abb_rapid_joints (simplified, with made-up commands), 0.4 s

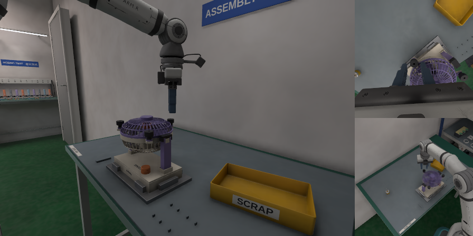R joints 29 26 83 0 72 23, 557 -282 197, -1 0 -100, -79 -61 1, 30. Torso joints 372. Base. Camera 98 -593 275, 83 53 -19, 54 -84 1
MoveAbsJ [29.5,26.1,82.7,-0.2,71.6,22.7], v10, fine, tool0;
g_MoveTo 30.4;
Set_torso [371.8];
Set_base [0.0,0.0,0.0];

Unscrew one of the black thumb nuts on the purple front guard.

MoveAbsJ [29.6,26.3,83.6,-0.2,70.4,22.8], v20, fine, tool0;
Set_base [0.1,0.0,0.0];
